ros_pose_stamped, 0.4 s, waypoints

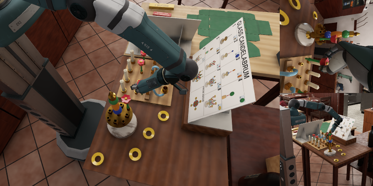R 520 12 192, -41 50 -76, -77 -64 -1, 27, tips 15 23 124, 21 64 126, 4 66 125. Base. Camera 626 -380 799, -15 50 -86, 98 21 -5
pose: {position: {x: 0.5204, y: 0.0123, z: 0.1919}, orientation: {x: -0.852, y: 0.395, z: 0.309, w: 0.149}}
gripper: {position: 0.0270}
thumb: {thumb_x: 0.0154, thumb_y: 0.0229, thumb_z: 0.1242}
index: {index_x: 0.0214, index_y: 0.0638, index_z: 0.1255}
middle: {middle_x: 0.0039, middle_y: 0.0661, middle_z: 0.1251}
base: {forward: 0.0000, left: 0.0000, turn_left: 0.000}

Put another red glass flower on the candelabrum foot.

pose: {position: {x: 0.5369, y: -0.0710, z: 0.2373}, orientation: {x: -0.816, y: 0.466, z: 0.295, w: 0.176}}
gripper: {position: 0.0121}
thumb: {thumb_x: 0.0153, thumb_y: 0.0364, thumb_z: 0.1212}
index: {index_x: 0.0203, index_y: 0.0553, index_z: 0.1230}
middle: {middle_x: 0.0040, middle_y: 0.0625, middle_z: 0.1236}
base: {forward: -0.0001, left: 0.0000, turn_left: 0.000}
